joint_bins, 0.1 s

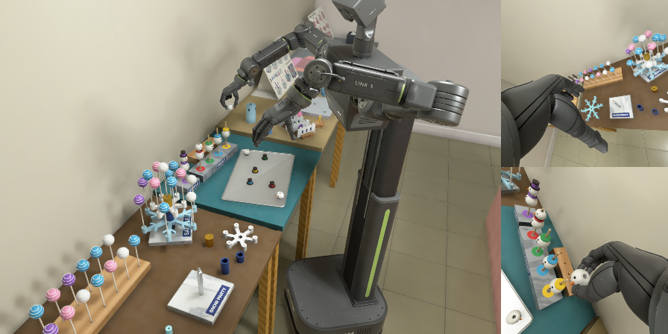R joints 18 93 -42 108 67 -33 30, 452 -452 239, -1 1 -100, 100 -1 -1, 24, tips 13 22 104, 20 58 105, 5 58 105, -8 35 48, -18 34 44. L joints 18 113 2 118 103 -64 29, 428 375 532, 0 0 -100, -100 0 0, 81, tips 13 10 103, 18 -89 104, 3 -90 105, -11 -90 102, -24 -88 86. Torso joints 892. Base. Camera 638 1276 1058, -13 -82 -56, -99 16 0

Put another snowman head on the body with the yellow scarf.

128 123 129 124 122 125 133 29 128 128 128 128 128 128 128 128 128 128 128 128 128 128 128 128 128 128 128 128 128 128 255 128 128 128 128 128 128 128 128 128 128 128 128 128 128 128 128 128 128 128
